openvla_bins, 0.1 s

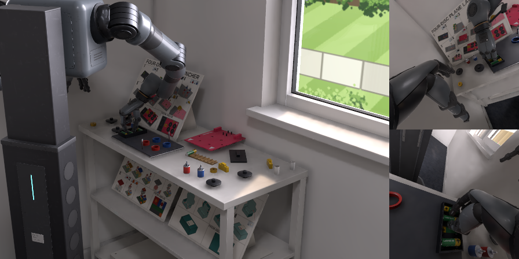R -274 0 2377, -1 94 35, -96 9 -26, 4, tips 17 32 124, 25 60 124, 6 45 63, -14 43 57. L -497 -158 2342, 0 94 34, -63 26 -73, 96, tips 17 13 122, 29 -106 123, 6 -107 125, -18 -107 121. Base. Camera 849, 0 -94 -34

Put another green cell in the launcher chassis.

128 128 128 128 128 128 14 128 128 128 128 128 128 128 128 128 128 128 128 128 128 128 128 128 128 255 128 128 128 128 128 128 128 128 128 128 128 128 128 128 128
